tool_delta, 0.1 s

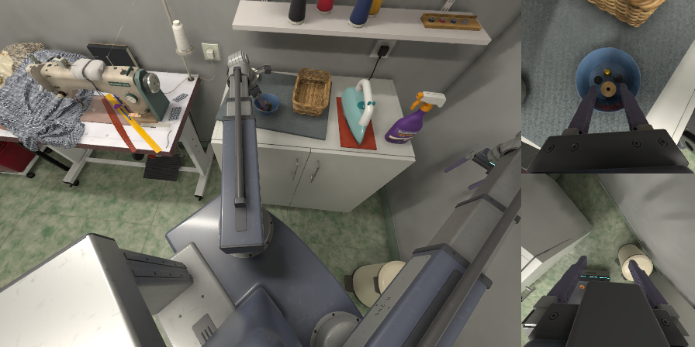R 748 680 339, 0 100 0, 64 0 -77, 80. L 11 661 701, 36 92 15, 38 0 -93, 43. Camera 710, 0 88 47, 100 0 0

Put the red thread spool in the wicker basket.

R500500500 L500499500500499500460
